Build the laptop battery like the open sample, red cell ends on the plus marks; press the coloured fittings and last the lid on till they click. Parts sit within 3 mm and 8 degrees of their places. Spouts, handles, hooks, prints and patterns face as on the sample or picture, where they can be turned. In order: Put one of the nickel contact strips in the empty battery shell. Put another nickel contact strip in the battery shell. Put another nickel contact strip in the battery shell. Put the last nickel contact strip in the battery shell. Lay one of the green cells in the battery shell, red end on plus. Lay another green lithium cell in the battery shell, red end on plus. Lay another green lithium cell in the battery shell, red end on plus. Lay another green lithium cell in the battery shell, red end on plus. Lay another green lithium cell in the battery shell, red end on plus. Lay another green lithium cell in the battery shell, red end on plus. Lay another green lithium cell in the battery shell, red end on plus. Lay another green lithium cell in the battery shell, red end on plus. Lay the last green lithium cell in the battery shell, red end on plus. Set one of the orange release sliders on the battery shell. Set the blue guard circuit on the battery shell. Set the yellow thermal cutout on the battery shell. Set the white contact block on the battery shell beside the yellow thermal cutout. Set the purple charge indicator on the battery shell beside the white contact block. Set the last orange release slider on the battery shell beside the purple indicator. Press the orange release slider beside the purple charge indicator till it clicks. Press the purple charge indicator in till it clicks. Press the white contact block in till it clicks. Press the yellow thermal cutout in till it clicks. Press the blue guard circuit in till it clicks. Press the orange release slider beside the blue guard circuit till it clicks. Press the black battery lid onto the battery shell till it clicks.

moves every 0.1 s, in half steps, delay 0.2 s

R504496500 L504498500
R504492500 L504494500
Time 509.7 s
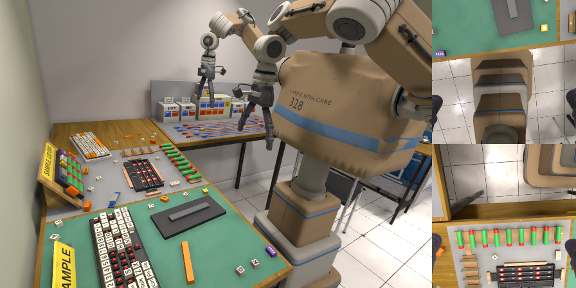C523 R495553496500600500543500410126t500426646i500574647e528470537 L535556406500600500457500590126t500575646i500426647e563478361

R504482498e502478494 L504482498e500486502
R502466498e503458492 L504466498e500470502
R504452498e506448494 L504454498e500460504
R504446500e506448494 L504446500e502456506
R504448500e506450494 L504448500e502456506
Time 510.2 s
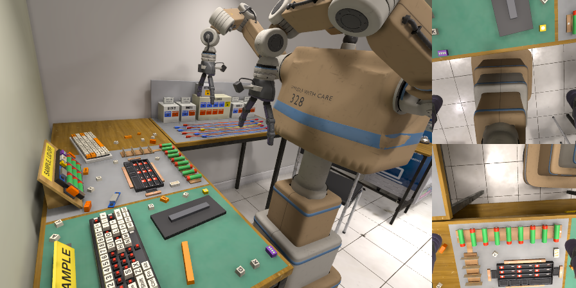C523 R495548495500600500543500410126t500426646i500574647e529465536 L535551406500600500457500590126t500575646i500426647e563475361

R502458500e500456496 L504458500e500462504
R502458500e500456496 L502460498e498462504
R502456498e500456496 L502458498e498460504
R504456498e500456496 L504458498e500462504
R504458500e498458496 L504460500e498462502
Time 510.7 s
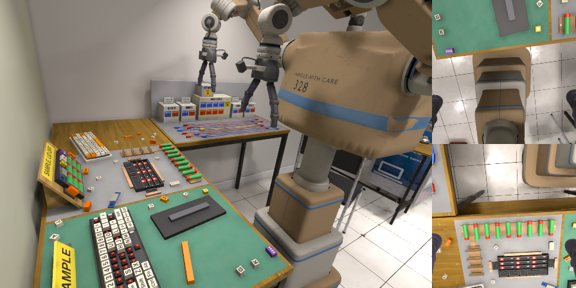C523 R495536496500600500543500410126t500426646i500574647e531452535 L535539406500600500457500590126t500575646i500426647e563463361

R504458500e498456496 L504458500e498462502
R504458498e498456496 L504458500e498460502
R504466498e494460496 L504468498e496468502
R504480500e494472498 L504480498e496480500
R504492500
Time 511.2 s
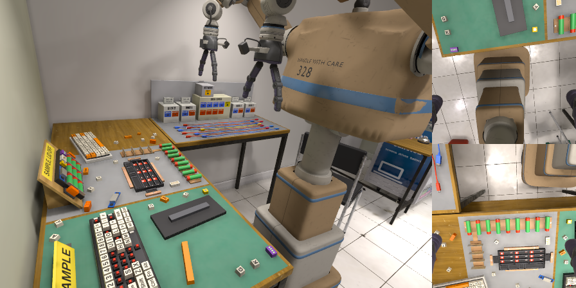C523 R495525495500600500543500410126t500426646i500574647e531440534 L535528406500600500457500590126t500575646i500426647e563452361

hold
hold
hold
hold
B500499502
B499498508
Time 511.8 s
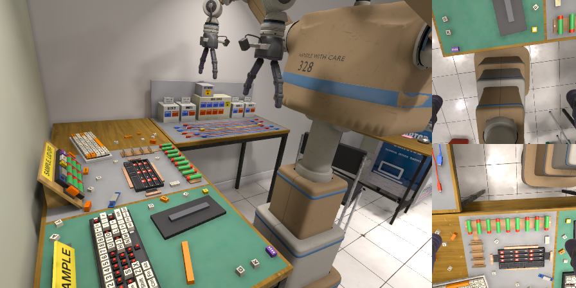C523 R495524496500600500543500410126t500426646i500574647e531436534 L535527406500600500457500590126t500575646i500426647e563450361

B498496517
B497494525
B497492533
B496489541
B496487548
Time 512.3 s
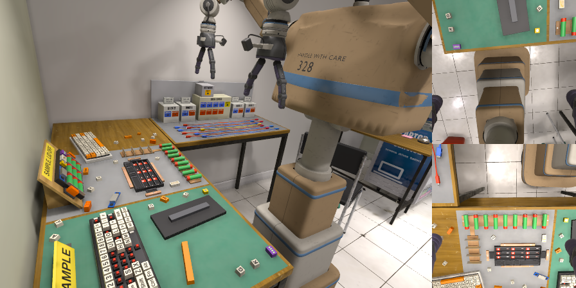C523 R491524491500600500548500413126t500426646i500574647e526436533 L536527405500600500452500587126t500575646i500426647e566450361

B495486556
B495485561
B494483567
B493482571
B493481576
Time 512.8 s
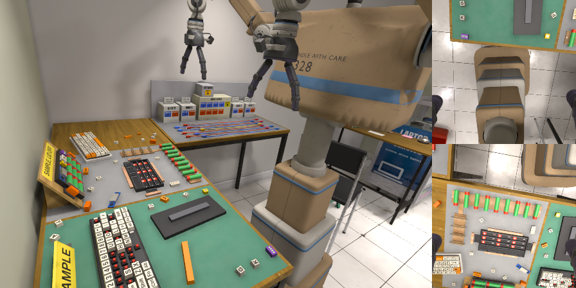C523 R480524476500600500565500424126t500426646i500574647e507436524 L541527400500600500435500576126t500575646i500426647e578450363

B493479579
B493479581
B493479583
B493479583
B493478584
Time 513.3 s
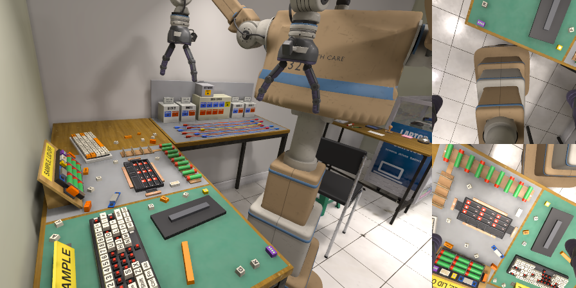C523 R470524450500600500584500446126t500426646i500574647e483436504 L551527395500600500416500554126t500575646i500426647e596450370

B493479582
B493479581
B493480577
B494481573
B494482569
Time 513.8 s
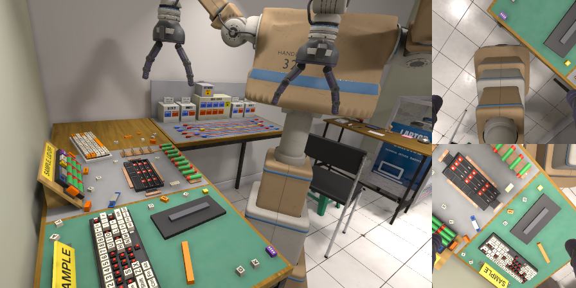C523 R468524421500600500597500474126t500426646i500574647e463436476 L562527393500600500403500526126t500575646i500426647e613450383

B494483565
B495485559
B496487553
B496488546
B496490538
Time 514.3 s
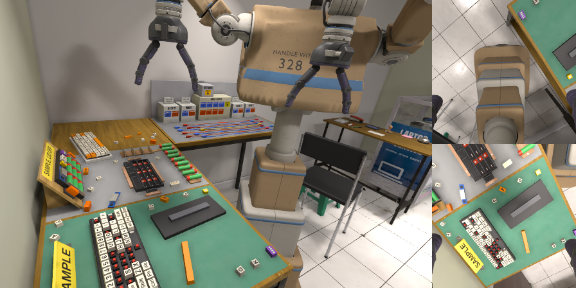C523 R472524399500600500600500498126t500426646i500574647e455436450 L570527394500600500400500502126t500575646i500426647e622450397

B497492530
B498495521
B499497514
hold
hold
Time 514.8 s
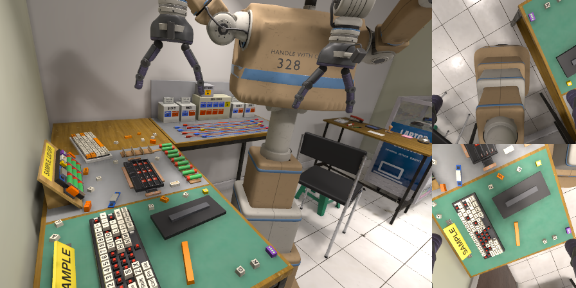C523 R476524388500600500600500510126t500426646i500574647e453436436 L574527395500600500400500490126t500575646i500426647e626450405

hold
hold
Rt500500499i500493500
Rt500505501i500484503
Rt500525507i500464505
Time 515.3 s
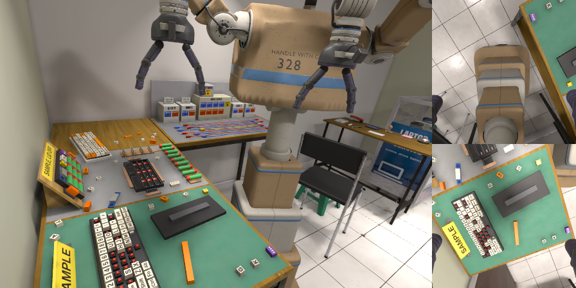C523 R477524388500600500599500510126t500426646i500573647e453436435 L574527395500600500401500490126t500575646i500426647e626450406

Rt500526507i500461503
Rt500526505i500461498
Rt500524502i500471495
Rt500519500
Rt500514499
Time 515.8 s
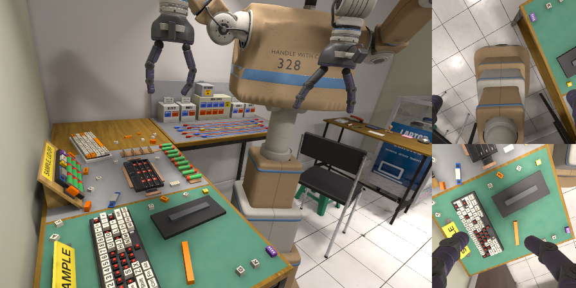C523 R477524388500600500599500510051t500457653i500525650e453436435 L574527395500600500401500490126t500575646i500426647e626450406

Rt500511497
Rt500510496
Rt500509496
Rt500508495
hold
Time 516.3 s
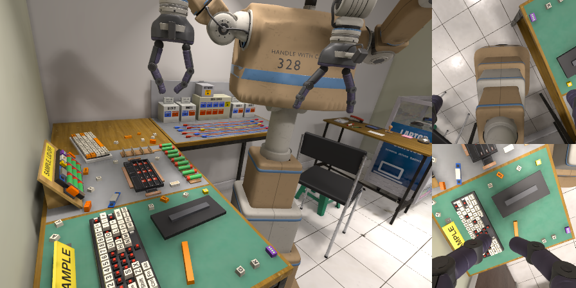C523 R477524388500600500599500510015t500481649i500513647e453436435 L574527395500600500401500490126t500575646i500426647e626450406

hold
R504496504
R504494506
hold
hold
hold
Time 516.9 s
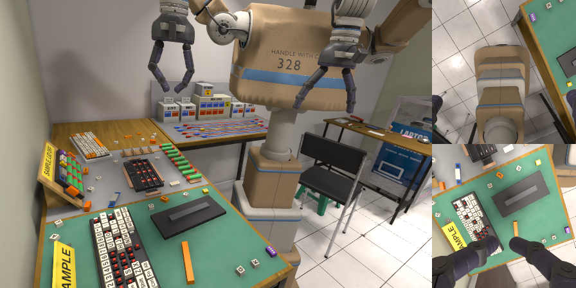C523 R477524388500600500599500510010t500486646i500513647e453436435 L574527395500600500401500490126t500575646i500426647e626450406

hold
R502502502500500498500
R502510502502498496500
R502522500501496492500e493510492
R500536498501496488500e490514495
R498546498501494484500e483522493
R496558500498494480500e477530494
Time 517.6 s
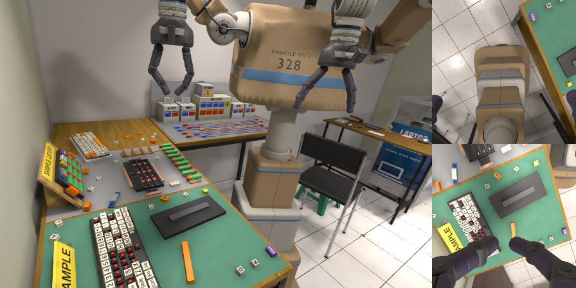C523 R477527388504600501599496511010t500486646i500513647e452437434 L574527395500600500401500490126t500575646i500426647e626450406

R494570502496494478500e475536494
R490578507496496476500e474540496
R485586511494496476500e472546496
R479596520490498479500e470550500
R474602530489500481500e470554502
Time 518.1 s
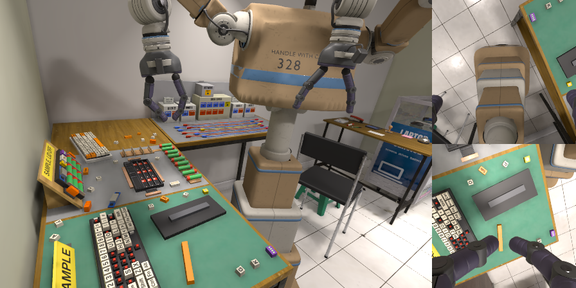C523 R476544387522598501596478516010t500486646i500513647e446445433 L574527395500600500401500490126t500575646i500426647e626450406

R467608545487502485500e470558506
R458610559485504491500e471560512
R454610578486506497500e473562516
R449608596486506501500e475562520
R445600615489504509500
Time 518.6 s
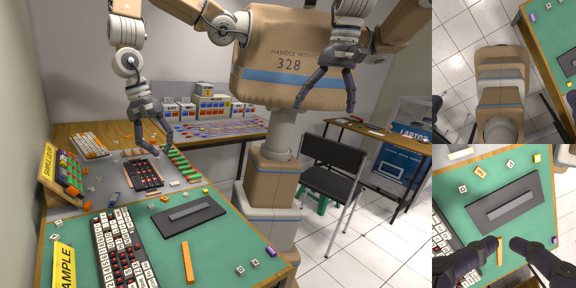C523 R468572396538592492591464519010t500486646i500513647e438460434 L574527395500600500401500490126t500575646i500426647e626450406

R442590635491500515500
R445574649495498518500
R450558656498494520500
R452542664502490524500
R456522660504488524500
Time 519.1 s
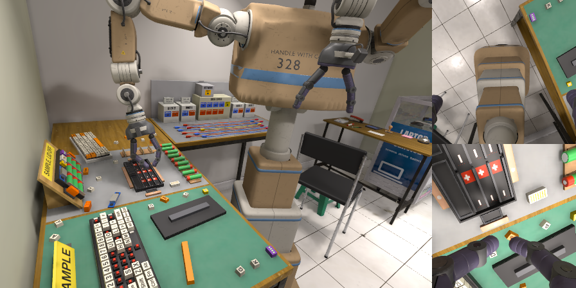C523 R453598427530594484594473521010t500486646i500513647e433475440 L574527395500600500401500490126t500575646i500426647e627450406

R462506657506486524500
R467490649506482522500
R472480634507482519500
R477472620507482517500
R482468602507482514500
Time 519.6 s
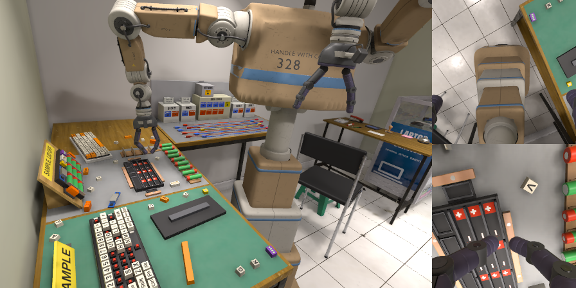C523 R441604469513599490594491532010t500486646i500513647e432487448 L574527395500600500401500490126t500575646i500426647e627450406

R486466585509482511500e501520518 Le494498502
R489470567507484510500
R490474553505486508500
R495478542504490506500
R498484526
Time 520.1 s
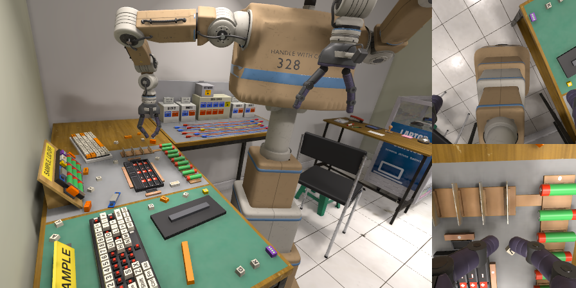C523 R436597493502600497588499547010t500486646i500513647e432493454 L574527395500600500401500490126t500575646i500426647e627450406

R501492512502498500500
R502496504
hold
hold
R502512502t500499500i500501500
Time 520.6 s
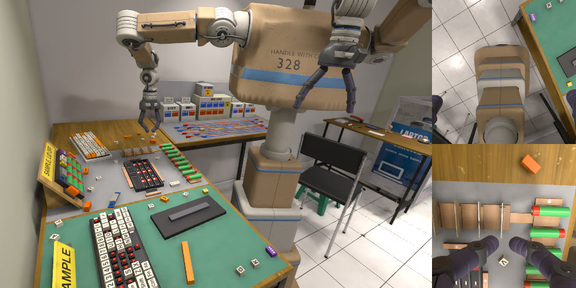C523 R434594499500600500586500551010t500486646i500513647e432494456 L574527395500600500401500490126t500575646i500426647e627450406

R502528500
R500548496500500502500
R500560496
R502558496
R502544500
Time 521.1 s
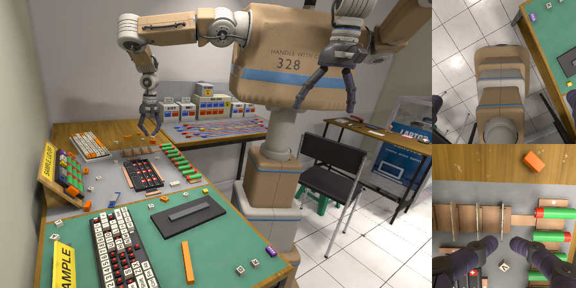C523 R434600499500600500586500551011t500486646i500514647e433497457 L574527395500600500401500490126t500575646i500426647e627450406

R502526500
hold
hold
hold
R502506504
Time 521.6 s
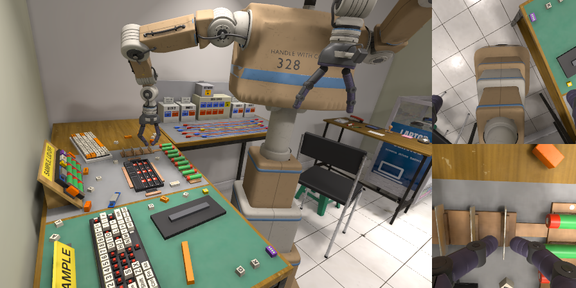C523 R434611498500600500586500551011t500486646i500514647e434503459 L574527395500600500401500490126t500575646i500426647e627450406

R502516504500498500500
R502520502
R502516502
R502508502
hold
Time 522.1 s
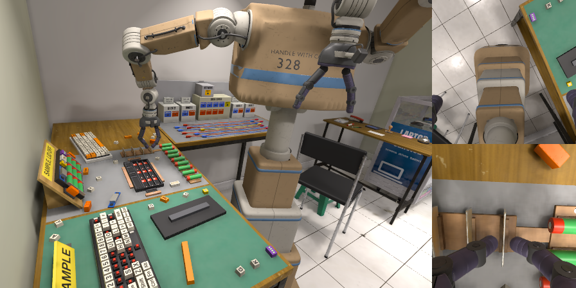C523 R434614498500600500585500552011t500486646i500514647e435505460 L574527395500600500401500490126t500575646i500426647e627450406

hold
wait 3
R500498500
hold
hold
hold
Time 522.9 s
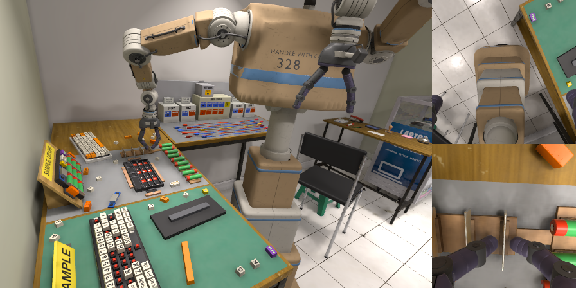C523 R434615498500600500585500552011t500486646i500514647e435506460 L574527395500600500401500490126t500575646i500426647e627450406

Rt500505500i500495500
hold
Rt500505500i500495500
Rt500505500i500494500
Rt500505500i500495500
Rt500502499i500496498
Rt500504497i500491495
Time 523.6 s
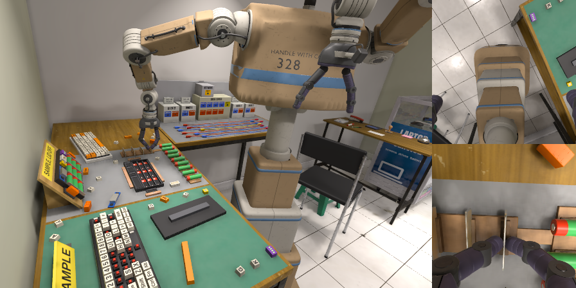C523 R434615498500600500585500552000t500492646i500509647e435506460 L574527395500600500401500490126t500575646i500426647e627450406

Rt500508495i500486492
R502494502
R502490502t500509496i500487494
R500480500
R500468496500504500500
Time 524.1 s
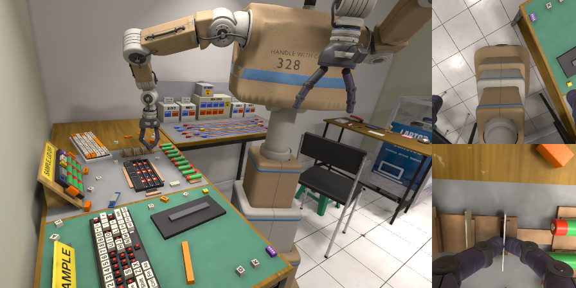C523 R434615498500600500585500552000t500493645i500506646e435506460 L574527395500600500401500490126t500575646i500426647e627450406

R501466482500522500500
R497474462500552500500
R496484446500576500500
R495492440500594500500
R495496440498600500500
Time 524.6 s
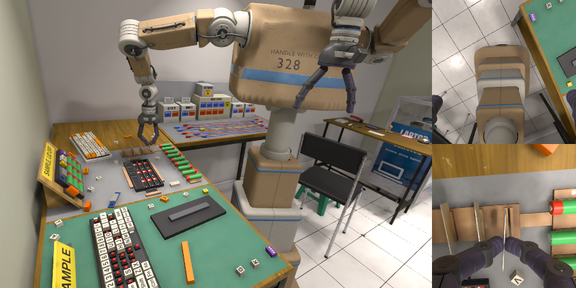C523 R434609494500600500593500536000t500493645i500507646e433499456 L574527395500600500401500490126t500575646i500426647e627450406

R496496442498602500500
R496498442500602500500
R495498440500602498500
R494504446500588500500
R497514458500560500500
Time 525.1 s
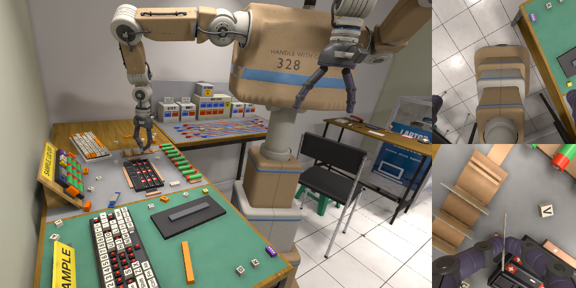C523 R432608477499600500586501449000t500493645i500507646e432489450 L574527395500600500401500490126t500575646i500426647e627450406

R498516472500534500500
R499506488500514500500
hold
hold
hold
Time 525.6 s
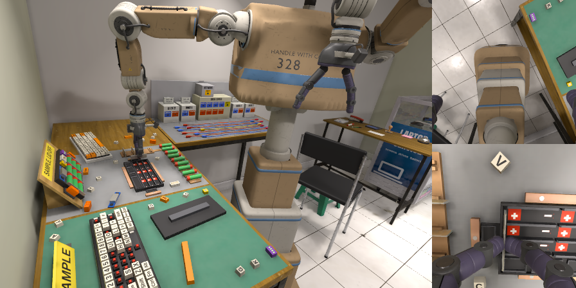C523 R430611467500600501551501414000t500493645i500507646e432488448 L574527395500600500401500490126t500575646i500426647e627450406

R502504506498498500500
R505510508496498498500
R504512506
R502510502
R502510502
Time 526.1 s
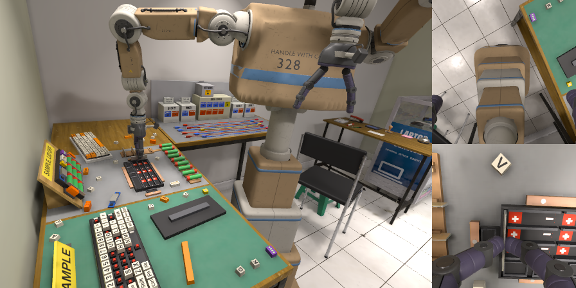C523 R431613468501600499552499415000t500493645i500507646e432490449 L574527395500600500401500490126t500575646i500426647e627450406

R502508502
hold
hold
hold
Rt500504498i500493497
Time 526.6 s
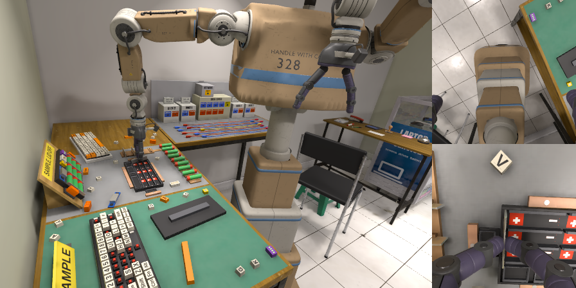C523 R431615468501600499552499415000t500493645i500507646e432492449 L574527395500600500401500490126t500575646i500426647e627450406

Rt500501500i500499500
R502496502t500498500i500502500
Rt500496500i500504500
Rt500495500i500504500
Rt500497500i500504500
Rt500498500i500503500
Rt500498500i500502500
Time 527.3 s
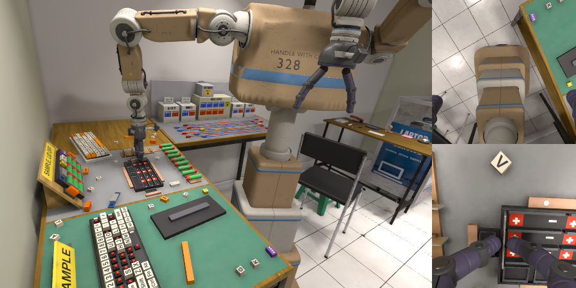C523 R431615468501600499552499415006t500488646i500511646e432492449 L574527395500600500401500490126t500575646i500426647e627450406

R502488502498498500500
R502472504498496500500i500501500
R499464514500478502500
R496468532500450502500
R492476547500424502500
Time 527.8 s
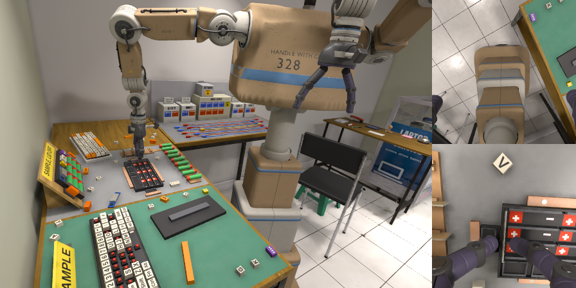C523 R431612468501600498555498416011t500486646i500513646e432490449 L574527395500600500401500490126t500575646i500426647e627450406

R492488551500410500500
R492494553502402500500
R492496555500398502500
R492498555500400502500
R490498557500398502500
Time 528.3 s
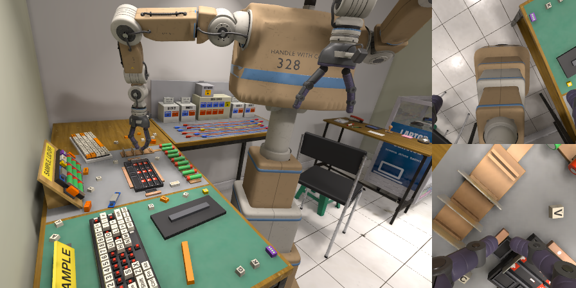C523 R428608480501600500597499477011t500486646i500514646e432490451 L574527395500600500401500490126t500575646i500426647e627450406

R492502549500416502500
R493510543500440502500e507538515
R496512528500466502500
R501506512500484500500
hold
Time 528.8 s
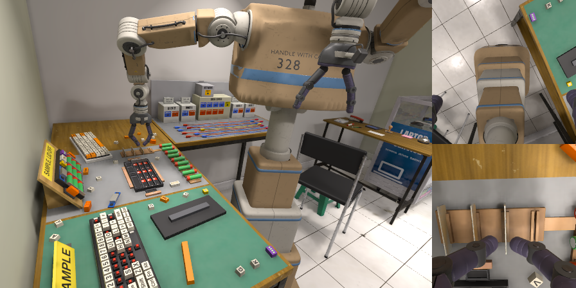C523 R426610493500600500587500549011t500486646i500514646e433499456 L574527395500600500401500490126t500575646i500426647e627450406

hold
hold
R500508502
R500518502
R502520502
R502516502
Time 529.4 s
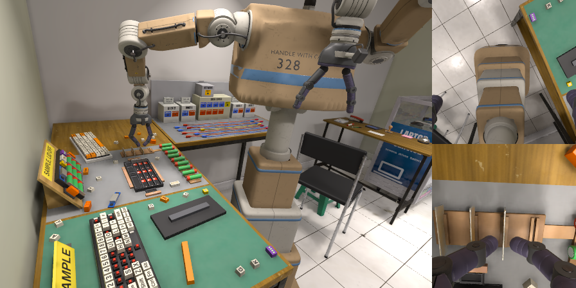C523 R426611493500600500585500552011t500486646i500514646e434501457 L574527395500600500401500490126t500575646i500426647e627450406

R502508502
R502502502
hold
hold
Rt500504500i500495500
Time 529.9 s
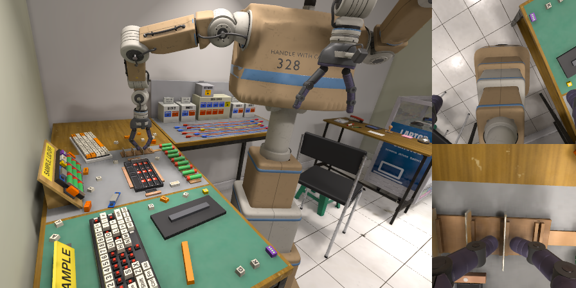C523 R426615493500600500586500552011t500486646i500514646e434504458 L574527395500600500401500490126t500575646i500426647e627450406

hold
Rt500504500i500495500
Rt500504500i500495500
Rt500504500i500495500
Rt500504500
Rt500502499i500496498
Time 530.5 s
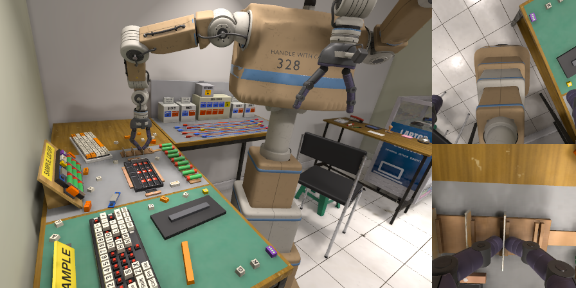C523 R426615493500600500586500552000t500491646i500508647e434504458 L574527395500600500401500490126t500575646i500426647e627450406

Rt500505497i500490495
Rt500508495i500485492
Ri500486493
R502496502t500509496
R502492502
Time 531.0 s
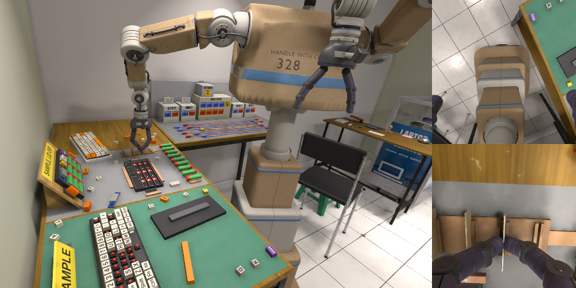C523 R426615493500600500586500552000t500492645i500506646e434504458 L574527395500600500401500490126t500575646i500426647e627450406

R502480500500502502500
R504464494500504500500
R510462475500522500500
R520472446498552500500
R528484426498578500500
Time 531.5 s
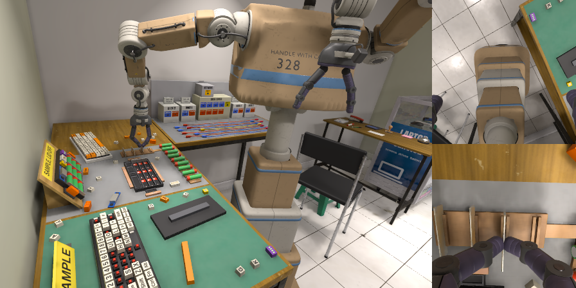C523 R426610492500600501587500549000t500492645i500506646e433501456 L574527395500600500401500490126t500575646i500426647e627450406

R530492419500592500500
R530498419500598498500
R530498419498602498500
R530498419498604500500
R530498419500602500500
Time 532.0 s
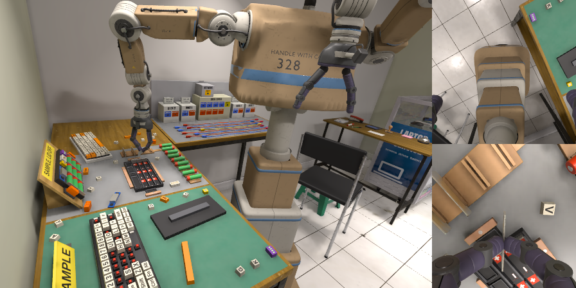C523 R433608472499600500597501475000t500492645i500506646e432488449 L574527395500600500401500490126t500575646i500426647e627450406

R527506430500586498500
R520518446500562498500
R514518469500534500500
R507510487
hold
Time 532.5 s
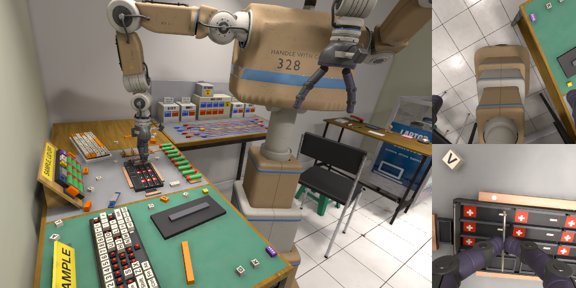C523 R439611454500600500554500416000t500493645i500506646e432484447 L574527395500600500401500490126t500575646i500426647e627450406

hold
R502496502
R502500502502502502500
R502506502504502504500
R502510502506500504500
R502510502
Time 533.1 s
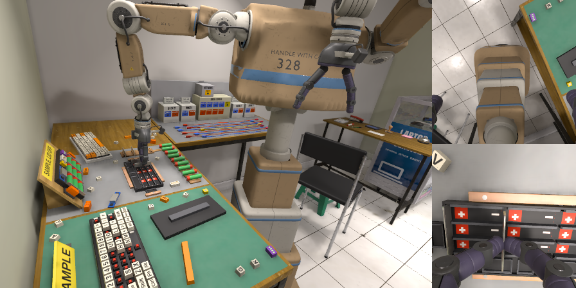C523 R440612453499600501551501414000t500493645i500506646e432486447 L574527395500600500401500490126t500575646i500426647e627450406

R502510502
R502508502
R502504502
hold
hold
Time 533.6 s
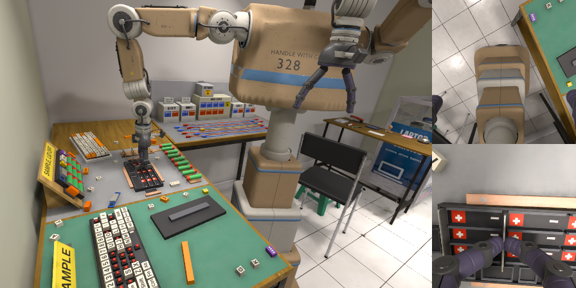C523 R440615453498600504551504414000t500493645i500506646e432489447 L574527395500600500401500490126t500575646i500426647e627450406

Rt500506497i500490495
Rt500502499i500496498
Rt500499500i500501500
Rt500497500i500503500
Rt500495500i500505500
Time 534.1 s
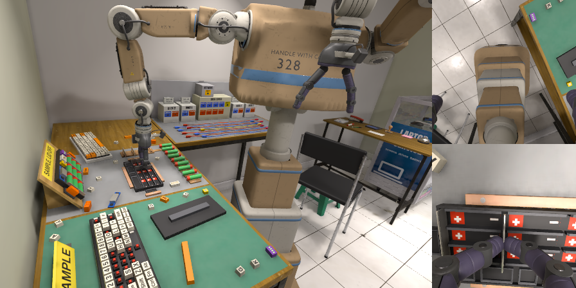C523 R440615453498600504551505414000t500492645i500506646e432489447 L574527395500600500401500490126t500575646i500426647e626450406

hold
Rt500498500i500504500
Rt500499500i500503500
R502494504
R500476504500498500500t500499501
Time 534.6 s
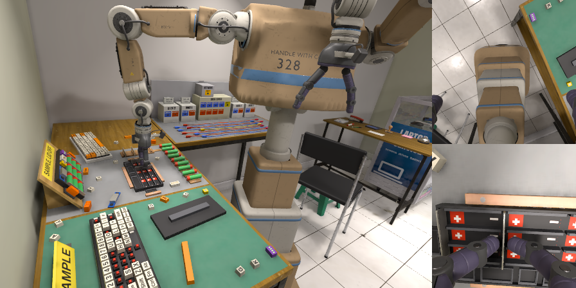C523 R440615453498600504551504414008t500487645i500512646e432489447 L574527395500600500401500490126t500575646i500426647e627450406

R497460510500490500500
R482460533500464498500
R468472559500436496500
R457484571498414496500
R456492576498402496500
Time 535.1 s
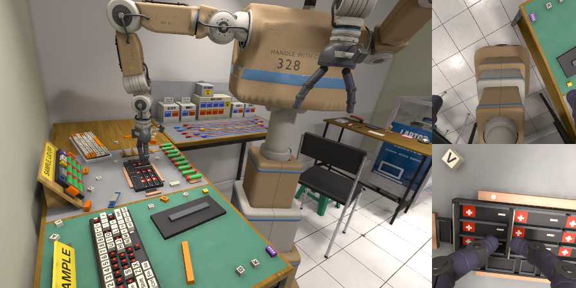C523 R438610456498600504561504421011t500486646i500514646e432484447 L574527395500600500401500490126t500575646i500426647e627450406

R456496576500398498500
R456496576500396498500
R458496575498398498500
R459500573498404498500
R465508563498426500500
